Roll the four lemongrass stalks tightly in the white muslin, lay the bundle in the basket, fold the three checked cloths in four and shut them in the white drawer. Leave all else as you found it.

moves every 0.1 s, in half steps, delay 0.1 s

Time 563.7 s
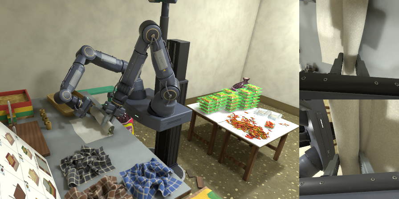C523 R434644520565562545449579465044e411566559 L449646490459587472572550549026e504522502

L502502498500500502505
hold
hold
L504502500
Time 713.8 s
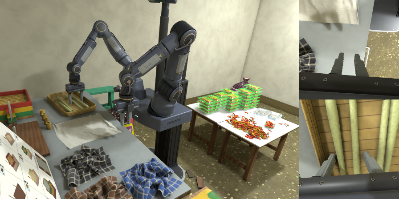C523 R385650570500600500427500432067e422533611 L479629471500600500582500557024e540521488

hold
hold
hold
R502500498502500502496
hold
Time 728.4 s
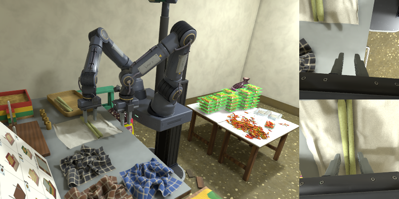C523 R429640496500600500422500438040e431539563 L479629471500600500582500557024e540521488

R482486520
R495496508
hold
hold
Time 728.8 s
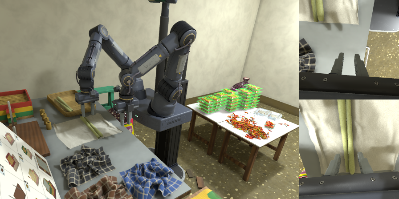C523 R425636500500600500422500438040e430536568 L479629471500600500582500557024e540521488

R480500522500498500514
R458500546
R445500557500498500500
R445500557
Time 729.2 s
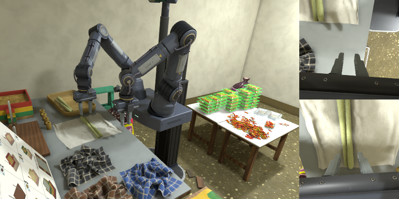C523 R419635506500600500422500437042e428535572 L479629471500600500582500557024e540521488

R447500557502496502500
R446500559
R449502558500498500500
R447500555
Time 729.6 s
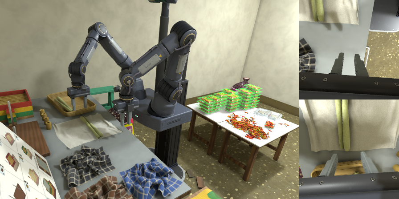C523 R407635518500600500424500435054e425534582 L479629471500600500582500557024e540521488

R447500555500498500500
R447500557
R449502558500498500500
R446502559
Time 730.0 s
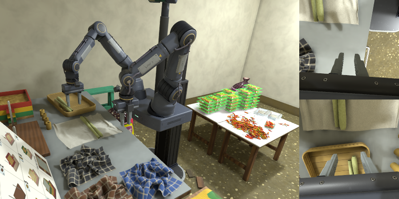C523 R395635530500600500424500435054e422533591 L479629471500600500582500557024e540521488

R447500557500498502500
R447500557502498502500
R447500555502498500500
R447500555500498500500
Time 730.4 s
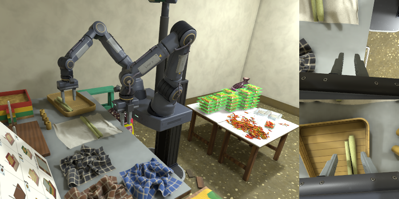C523 R383635542500600500425500433054e421533598 L479629471500600500582500557024e540521488

R447502557
R451506554500498502500
R460518544
R471532531500498500500
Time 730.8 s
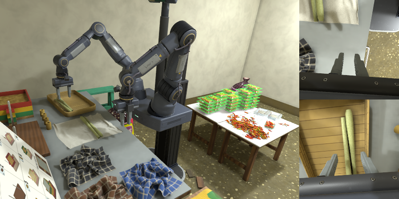C523 R372636554500600500426500432054e419535604 L479629471500600500582500557024e540521488

R484550519
R495560508
R502552500
R504536500
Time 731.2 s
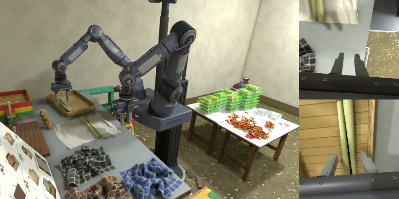C523 R368647557500600500427500432054e414540604 L479629471500600500582500557024e540521488

R504518500
hold
hold
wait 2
R502500500500500500496
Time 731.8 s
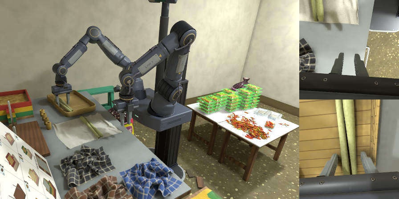C523 R369650557500600500427500432054e412542603 L479629471500600500582500557024e540521488

hold
hold
R504500498500500502496
hold
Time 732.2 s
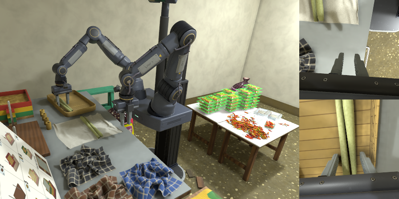C523 R368650557500600500427500432046e412542603 L479629471500600500582500557024e540521488

R504500500500500500496
hold
R502500500500500500496
hold
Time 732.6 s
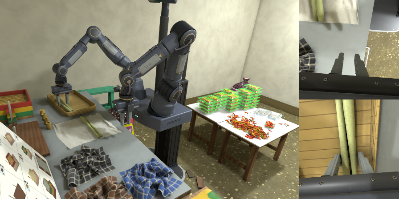C523 R369650557500600500427500432038e412541603 L479629471500600500582500557024e540521488

R502500500500500500496
R504500500
R504500500500500500496
hold
